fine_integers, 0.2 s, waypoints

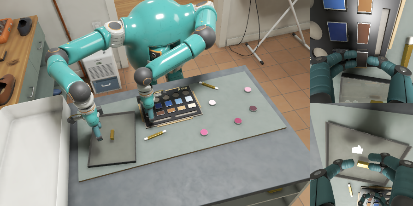R 554 -383 86, 0 0 -100, -99 -16 0, 27, tips 0 -23 129, 12 21 130, -12 22 130. L 479 -161 24, 0 0 -100, 100 0 0, 18, tips 0 19 129, 12 -16 130, -12 -16 130. Base. Camera 1187 -213 877, -67 8 -74, 22 97 -10
55442,-38259,8580,-23894,20371,-50,2748,0,-2292,12907,1152,2148,13033,-1151,2184,13039,47920,-16053,2434,22151,22242,-43,1761,0,1878,12898,1151,-1588,13030,-1151,-1599,13031,0,0,0

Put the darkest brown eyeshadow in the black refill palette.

55411,-38276,8576,-23888,20387,-70,2743,0,-2212,12917,1152,2087,13015,-1152,2172,13028,47874,-16066,2393,22146,22243,-43,269,0,1828,12848,1151,-1438,12980,-1151,-1449,12981,-10,19,1
